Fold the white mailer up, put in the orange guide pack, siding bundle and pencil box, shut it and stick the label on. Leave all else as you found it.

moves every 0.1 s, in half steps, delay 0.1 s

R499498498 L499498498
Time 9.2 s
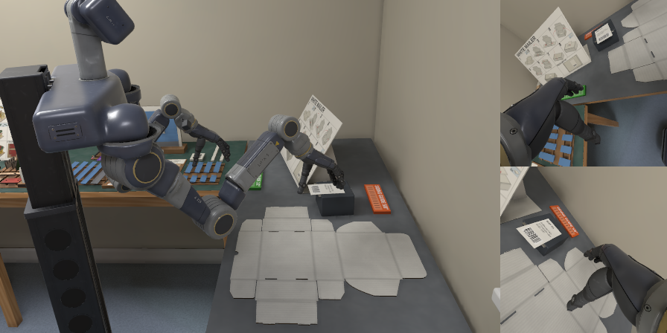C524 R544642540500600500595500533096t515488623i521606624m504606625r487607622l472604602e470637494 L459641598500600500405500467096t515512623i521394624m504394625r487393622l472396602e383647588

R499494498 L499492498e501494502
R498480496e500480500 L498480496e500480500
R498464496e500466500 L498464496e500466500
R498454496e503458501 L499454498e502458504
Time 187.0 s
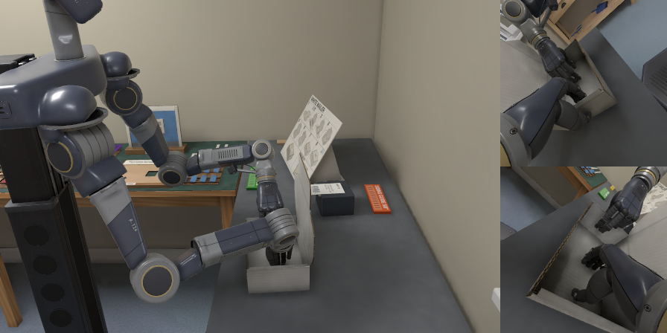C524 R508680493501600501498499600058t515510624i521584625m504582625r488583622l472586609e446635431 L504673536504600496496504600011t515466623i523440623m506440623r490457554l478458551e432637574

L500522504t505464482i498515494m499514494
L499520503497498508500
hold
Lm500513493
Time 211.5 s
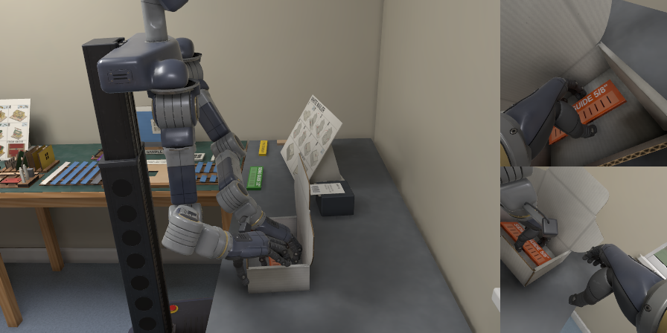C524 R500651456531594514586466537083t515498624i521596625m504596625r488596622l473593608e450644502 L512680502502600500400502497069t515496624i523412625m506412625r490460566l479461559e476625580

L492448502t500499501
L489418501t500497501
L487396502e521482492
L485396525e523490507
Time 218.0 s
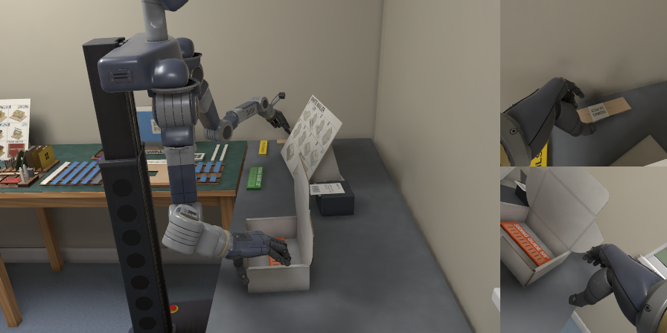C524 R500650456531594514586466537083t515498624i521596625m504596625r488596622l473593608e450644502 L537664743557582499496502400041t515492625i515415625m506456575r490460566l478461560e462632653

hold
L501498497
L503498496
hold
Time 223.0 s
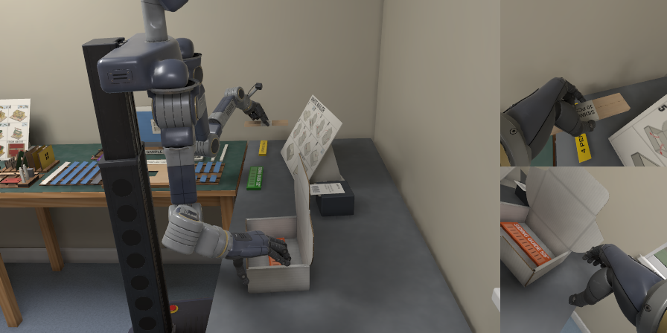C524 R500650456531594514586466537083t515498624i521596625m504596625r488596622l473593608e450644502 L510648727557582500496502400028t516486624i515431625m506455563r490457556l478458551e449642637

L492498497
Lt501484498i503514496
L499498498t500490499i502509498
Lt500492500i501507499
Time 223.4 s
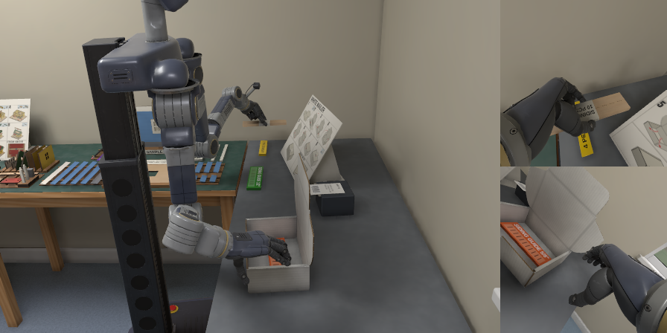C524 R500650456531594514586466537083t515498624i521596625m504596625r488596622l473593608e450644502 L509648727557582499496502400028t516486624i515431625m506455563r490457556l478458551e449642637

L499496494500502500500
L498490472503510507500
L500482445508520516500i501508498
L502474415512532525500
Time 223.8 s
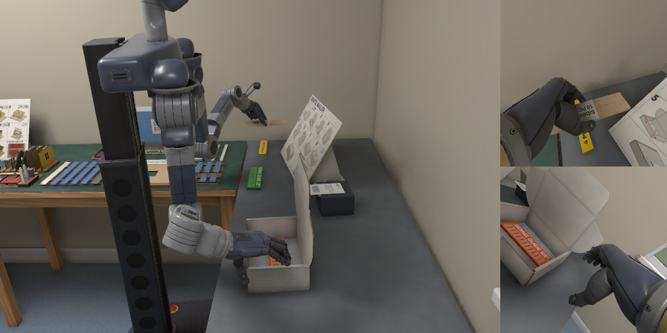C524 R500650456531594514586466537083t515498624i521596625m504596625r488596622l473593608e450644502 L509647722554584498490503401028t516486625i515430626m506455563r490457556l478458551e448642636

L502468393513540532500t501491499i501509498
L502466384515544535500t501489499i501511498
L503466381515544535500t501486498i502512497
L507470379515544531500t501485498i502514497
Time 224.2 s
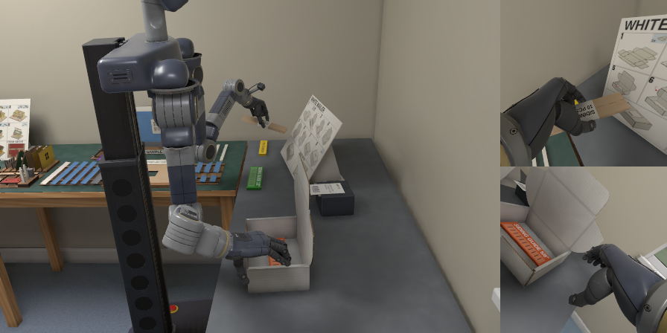C524 R500651456531594514586466537083t515498624i521596625m504596625r488596622l473593608e450644502 L510640696527596495456508410028t516486625i515431625m506455563r490457556l478458551e446644629

L513474379513544527500t501483497i502516495
L519482378510544522500t501481497i502518495
L527490379507544514500
L532496381504542509500
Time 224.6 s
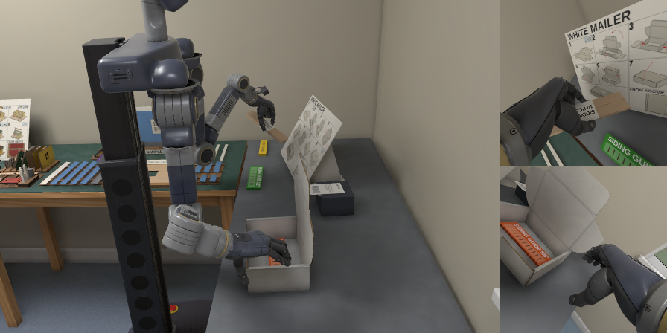C524 R500651456531594514586466537083t515498624i521596625m504596625r488596622l473593608e450644502 L514636669510599498429506430027t516486625i515431625m506455563r490457556l478458551e445644626

L535500382503542505500
L535500382503542505500
L535498382504542505500
L533498383504540503500e514496515
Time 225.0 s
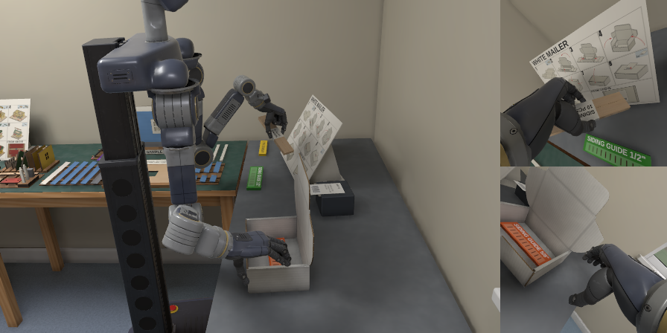C524 R500651456531594514586466537083t515498624i521596625m504596625r488596622l473593608e450644502 L521636646505600499412504453027t516486625i515431625m506455563r490457556l478458551e445644624

L529500384502538504500
L516504384497536504500
L499506381492532502500
L476512385487524500500
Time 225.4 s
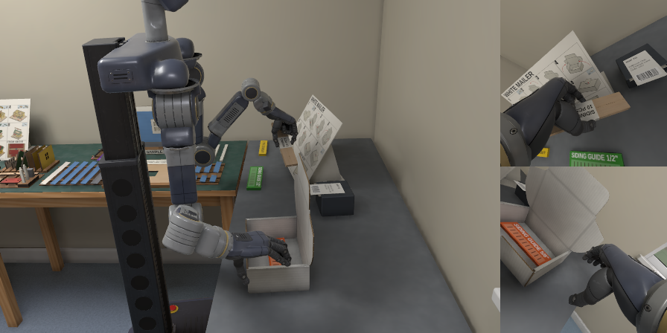C524 R501651456531594514586466537083t515498624i521596625m504596625r488596622l473593608e450644502 L526637616502600497402501482027t516486625i515431625m506455563r490457556l478458551e449644626

L460516388483516497500
L451518393480514496500t500484497i502515496
L449518393479512499500t500490499i502509498
L454518394478510500500t499492499i501507498
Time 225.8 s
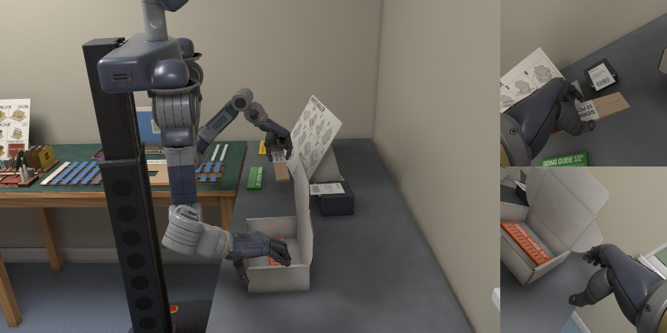C524 R500651456531594514586466537083t515498624i521596625m504596625r488596622l473593608e450644502 L517641591503599484400501493028t516486624i515431625m506455563r490457556l478458551e437644619

L458520394475508499500
L466522390471506499500e440490480
L472522389468504498500i502509498e451490486
L478522389468502498500t501491499e465492492
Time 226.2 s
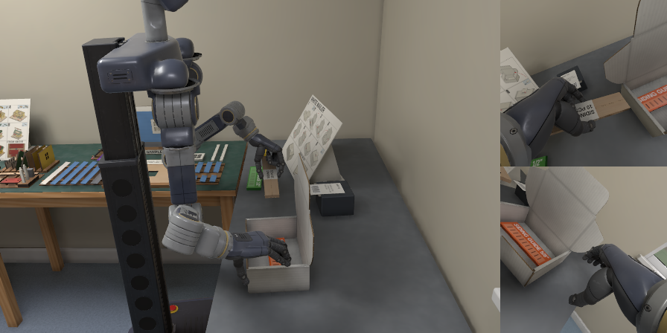C524 R500651456531594514586466537083t515498624i521596625m504596625r488596622l473593608e450644502 L509646565502593463400502498028t515486624i515431625m506455563r490457556l478458551e425643615

L482522387469500499500t501489499i502511498e485496501
L489518383471500500500t501487498i501513497
L495514387478500500500t501485498i501514497
L502512406487500500500t501483498i502516496e640510548
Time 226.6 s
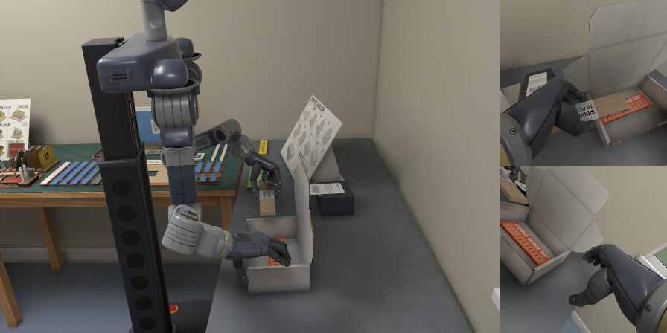C524 R500651456531594514586466537083t515498624i521596625m504596625r488596622l473593608e450644502 L507650539502584445400502498028t516486624i515431625m506455563r490457556l478458551e432644619

L509508425t502481497i503518495e661496536
L512502432497500499500e647482507
L512504423e628472477
L514514405t501482497e616464445
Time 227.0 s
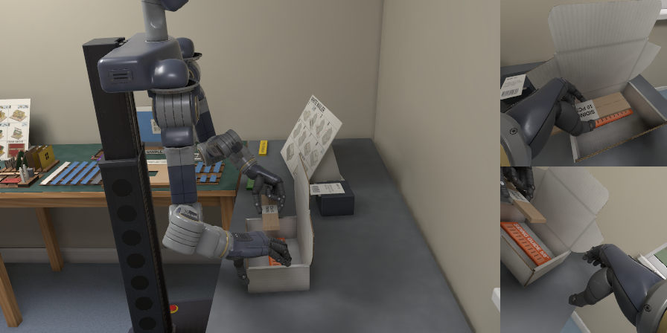C524 R501651456531594514586466537083t515498624i521596625m504596625r488596622l473593608e450644502 L509652522503582443400502498027t516486624i515431625m506455563r490457556l478458551e464641621

L513538407e578470441
L507576435e527488463
L502592468e495502485
L499582489e486506498
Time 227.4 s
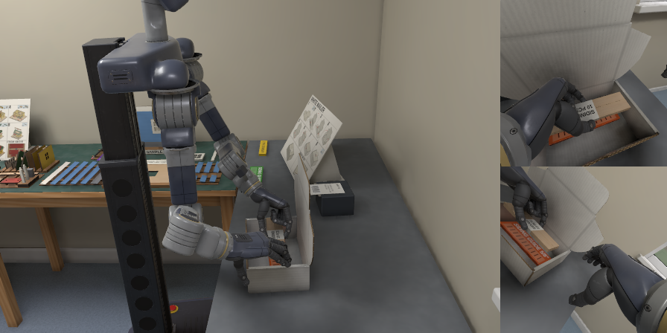C524 R500651456531594514586466537083t515498624i521596625m504596625r488596622l473593608e450644502 L511666506503582443400502498027t516486624i515431625m506455563r490457556l478458551e474637612

L498562501e487506502
L497544504e490504502
L499526503t500491499i501509498e495502503
L499510503t501500500i500501500
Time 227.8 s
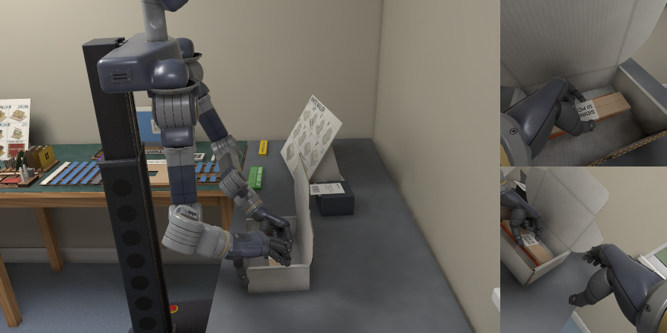C524 R500651456531594514586466537083t515498624i521596625m504596625r488596622l473593608e450644502 L511676505503582443400502498028t516486624i515431625m506455563r490457556l478458551e472638612

Lt500501500i500499500
Lt500502500i500497500
Lt500503500i500496500
Lt500506500i500490500m500501503r500501502l500501501
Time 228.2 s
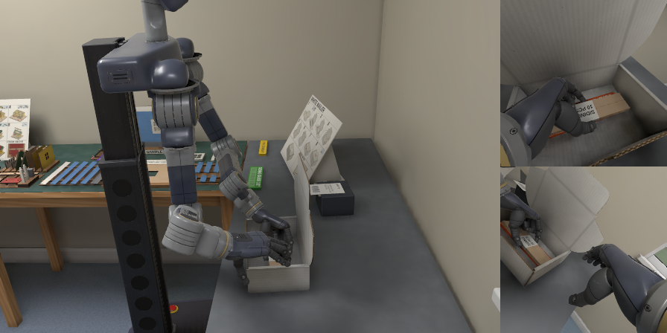C524 R500651456531594514586466537083t515498624i521596625m504596625r488596622l473593608e450644502 L511677506503582443400502498032t516489624i515427625m506455563r490457556l478458551e472638612

L498500501t499503500i500491500m500500506r500500504l501502505
Lt499499500m500500506r500501504l500501503
Lt499497500m500500506r500503504l501502503
Li500499500m500501505r500502504l501502503
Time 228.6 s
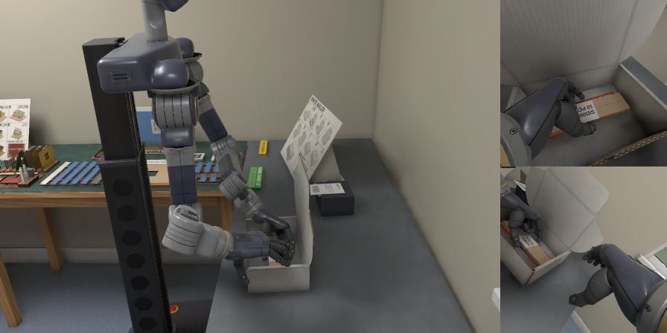C524 R500651456531594514586466537083t515498624i521596625m504596625r488596622l473593608e450644502 L511677506503582443400502498038t515490624i515419625m506456570r490459561l478460555e472638612

Lr500501505
Lt500499500m500500502
Ll500500501
Lr500500501l500500501
hold
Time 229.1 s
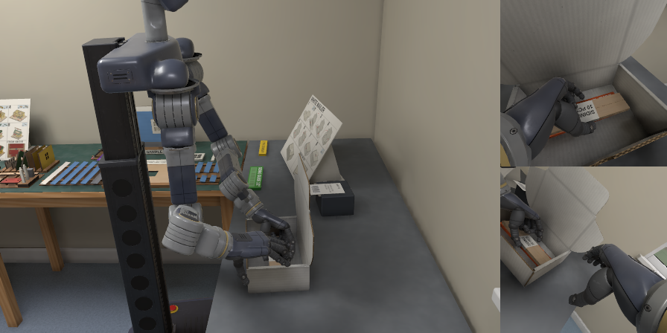C524 R500651456531594514586466537083t515498624i521596625m504596625r488596622l473593608e450644502 L511677506503582443400502498036t515489624i515418625m506456574r490460566l479461559e472638612

Ll500499501
hold
L497498504
hold
L497498504
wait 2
L498470501
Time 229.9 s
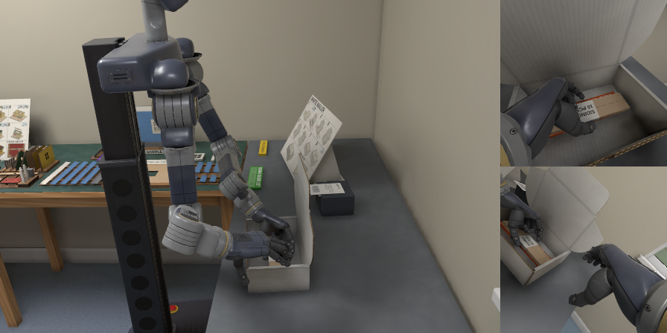C524 R500651456531594514586466537083t515498624i521596625m504596625r488596622l473593608e450644502 L511677506503582443400502498036t515489624i515418625m506456574r490460566l479461559e471638613

L499436503
L498406505
L495392513503500501500e530484493
L486410549513500500500e520490506
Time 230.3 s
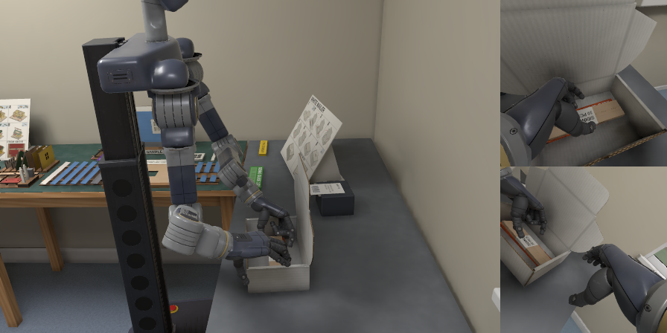C524 R500651456531594514586466537083t515498624i521596625m504596625r488596622l473593608e450644502 L511661507503582443400502498036t515489624i515418625m506456574r490460566l479461559e475636612

L477440586524500500500e497504526
L474464608527500501500e476514538
L479478619527500501500t500496500i500503500e460518546
L487486621525500501500i500505500e445520548
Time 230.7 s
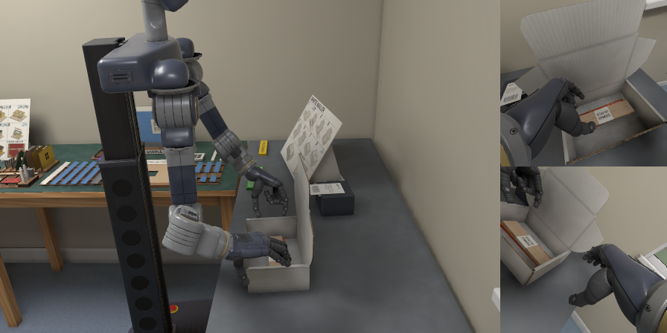C524 R500651456531594514586466537083t515498624i521596625m504596625r488596622l473593608e450644502 L507649526503590457400502498036t515489624i515418625m506456574r490460566l479461559e470639620

L494486622522500500500i500502500e433520545
L498484623522500500500t500494500i500506500e419520534
L504484620522500500500t500499500i500499500e395520508
L521482619520498500500t500501500e398516486
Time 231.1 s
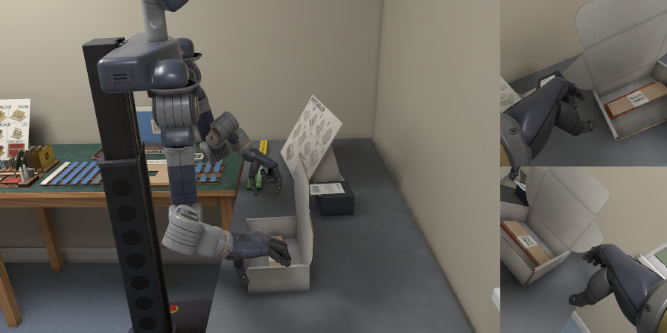C524 R500651456531594514586466537083t515498624i521596625m504596625r488596622l473593608e450644502 L506646553502596473400502498028t515483624i515424625m506456574r490460566l479461559e451643626

L541480614515498499500i500497500e443506487
L558480608513500500500
L569480602511500499500
L570480602509500500500
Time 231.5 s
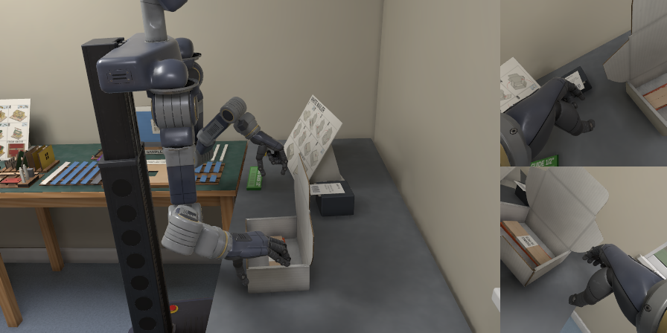C524 R500651456531594514586466537083t515498624i521596625m504596625r488596622l473593608e450644502 L516641578502599484400502498031t515485624i515421625m506456574r490460566l479461559e448644628

L566480602509500500500
L550482609511502499500
L533488615511504499500e499492536
L517494620508506498500e482496528
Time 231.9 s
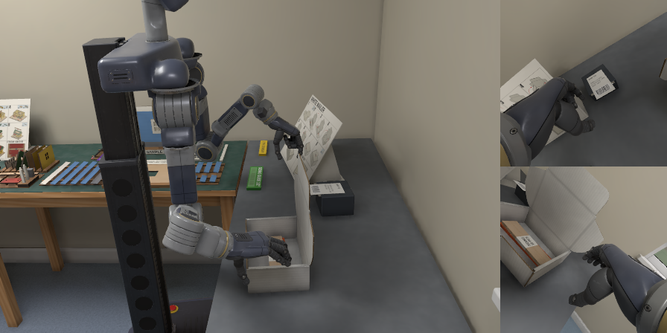C524 R501651456531594514586466537083t515498624i521596625m504596625r488596622l473593608e450644502 L529638602501600491400501500031t515485624i515421625m506456574r490460566l479461559e453641637

L508498625510508498500e476498520
L504500624511508499500e481496520
L500502622509508500500e484492523
L493506621506506499500e481494520
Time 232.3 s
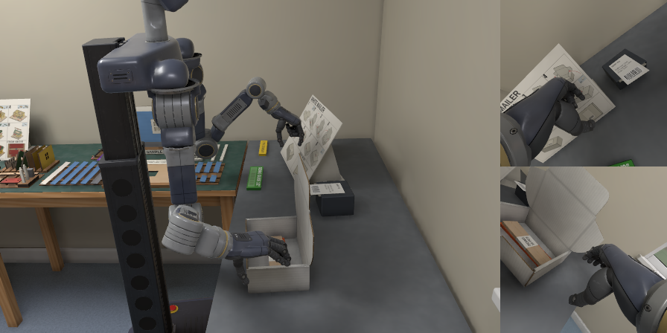C524 R500650456531594514586466537083t515498624i521596625m504596625r488596622l473593608e450644502 L531637629502600497400502506031t515485624i515421625m506456574r490460566l479461559e449640642

L485512622e478496515
L478516621e478496515
L473518621502500499500
L471518620
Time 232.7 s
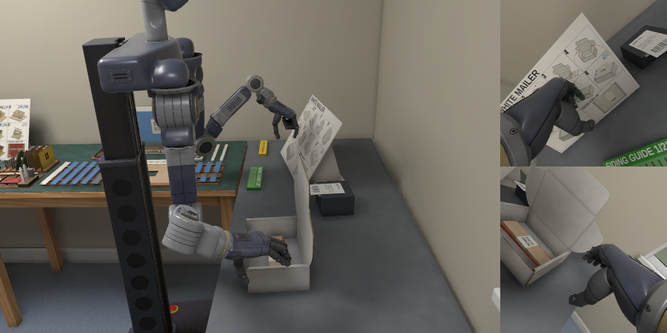C524 R500651456531594514586466537083t515498624i521596625m504596625r488596622l473593608e450644502 L527640656502600499400502508031t515485624i515421625m506456574r490460566l479461559e444639645

L473518619
L473518619
L471520620
L470524618e490476545
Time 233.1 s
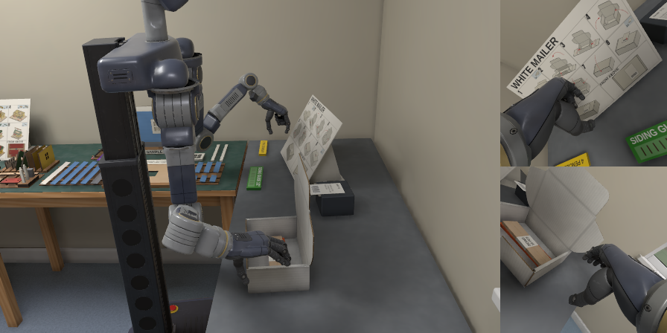C524 R500651456531594514586466537083t515498624i521596625m504596625r488596622l473593608e450644502 L521645683502600499400502508031t515485624i515421625m506456574r490460566l479461559e442636653

L468530615e488474545
L467534613
L466536611
L466536609
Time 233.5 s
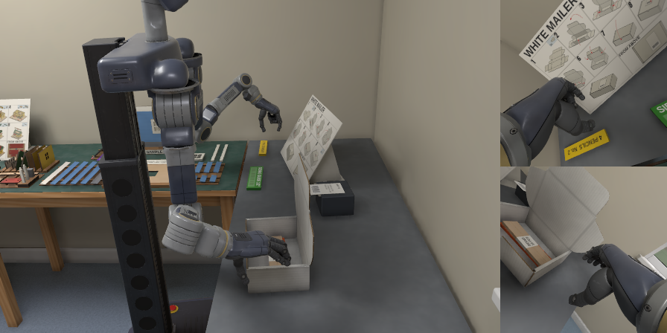C524 R500650456531594514586466537083t515498624i521596625m504596625r488596622l473593608e450644502 L514652709502600499400502508031t515485624i515421625m506456574r490460566l479461559e441629663

L467534602
L475526578
L483518552
L490508525
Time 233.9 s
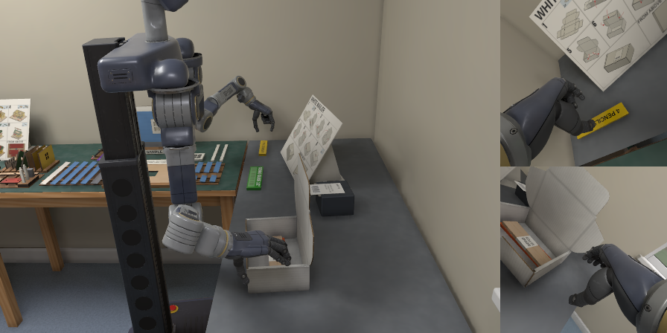C524 R500650456531594514586466537083t515498624i521596625m504596625r488596622l473593608e450644502 L508659729502600499400502508031t515485624i515421625m506456574r490460566l479461559e443622671

hold
hold
hold
hold
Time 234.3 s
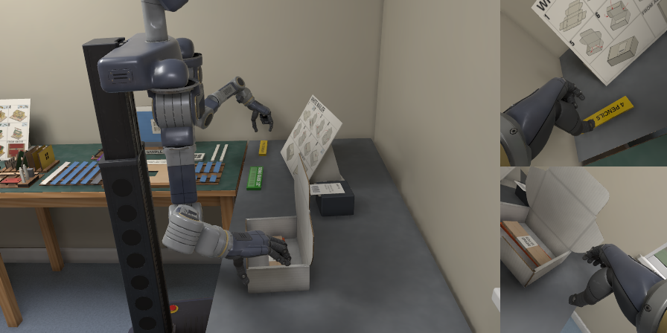C524 R500650456531594514586466537083t515498624i521596625m504596625r488596622l473593608e450644502 L507659731502600500400502508031t515485624i515421625m506456574r490460566l479461559e443621672

L499500498
L498500496
hold
hold
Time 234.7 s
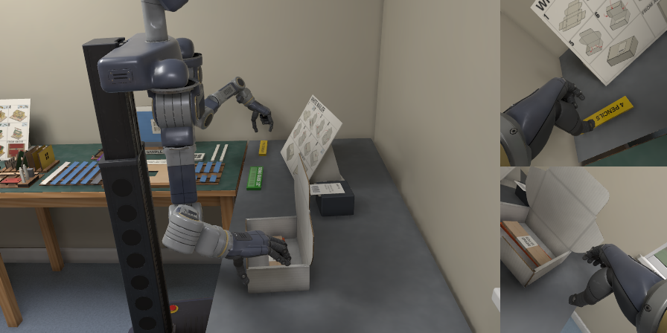C524 R500650456531594514586466537083t515498624i521596625m504596625r488596622l473593608e450644502 L507659731502600500400502508031t515485624i515421625m506456574r490460566l479461559e443622671

hold
L497516499
L496536497
L496554497
L497564499
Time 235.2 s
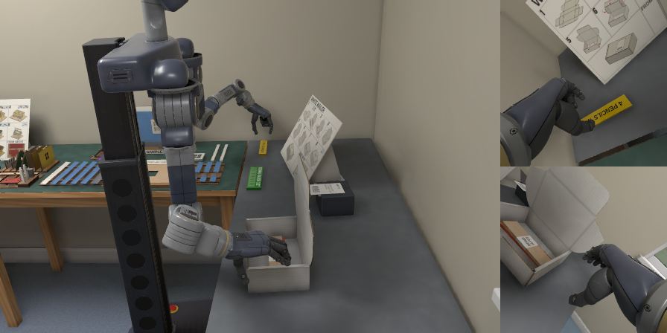C524 R500650456531594514586466537083t515498624i521596625m504596625r488596622l473593608e450644502 L507665730502600500400502508031t515485624i515421625m506456574r490460566l479461559e443623670

L497562499
L499552498e501502497
L499538498
L497524499
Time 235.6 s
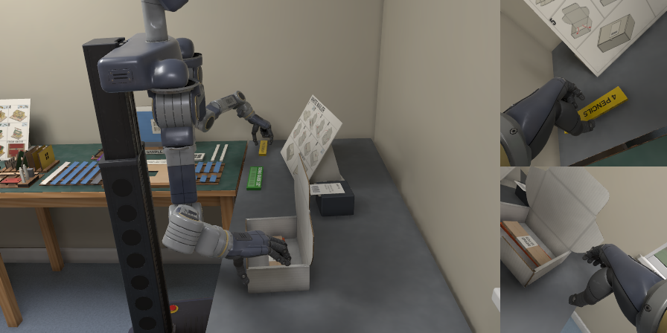C524 R500650456531594514586466537083t515498624i521596625m504596625r488596622l473593608e450644502 L507678730502600499400502508031t515485624i515421625m506456574r490460566l479461559e444624669

L499512498
hold
hold
Lt500495500i500504500
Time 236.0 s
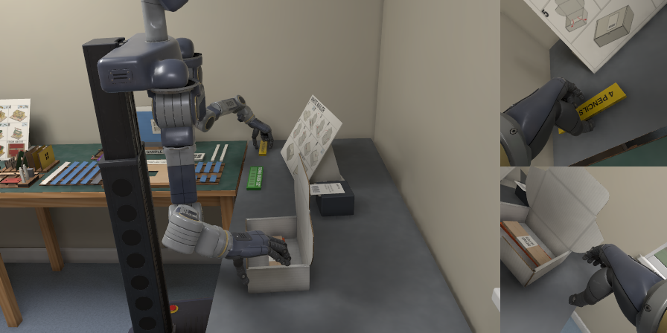C524 R500650456531594514586466537083t515498624i521596625m504596625r488596622l473593608e450644502 L507681730502600500400502508031t515485624i515421625m506456574r490460566l479461559e444624669

Lt500494500i500505500
Li500505500
Lt500495500i500505500
Lt500496500i500505500
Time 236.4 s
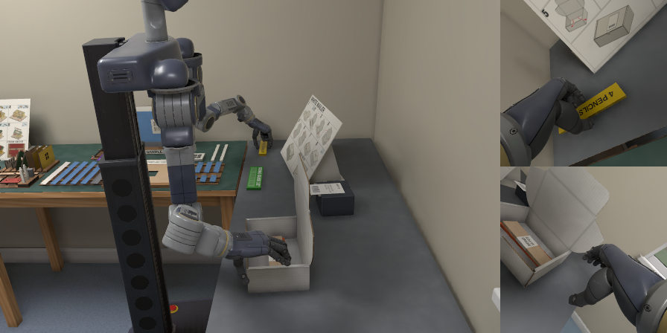C524 R500650456531594514586466537083t515498624i521596625m504596625r488596622l473593608e450644502 L507681730502600500400502508023t515480625i515427625m506456574r490460566l479461559e444624669

Lt500496500i500505500
Lt500495500i500505500
Lt500495500i500502500
Lt500496499i500504499
Lt500490497i501511497m500500498r500500498l500500498
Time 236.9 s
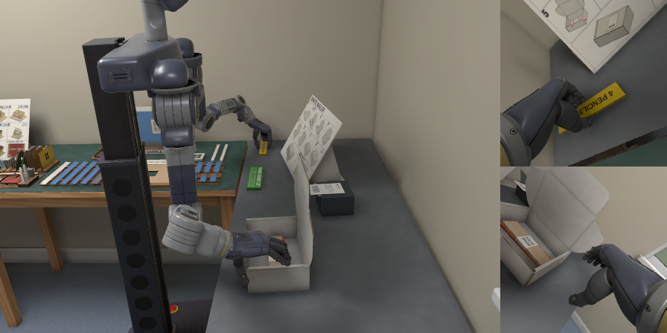C524 R500650456531594514586466537083t515498624i521596625m504596625r488596622l473593608e450644502 L507681730502600500400502508017t515476624i515432625m507456573r490460565l478461559e444624669

Lt501484495i502517495m500500497r500500497l501500497
Lt501483496m500500497r500500497
Li503517496m500500497r500500497l501499497
Lm500500497r500500497
Lm500500497r500500497l500500498
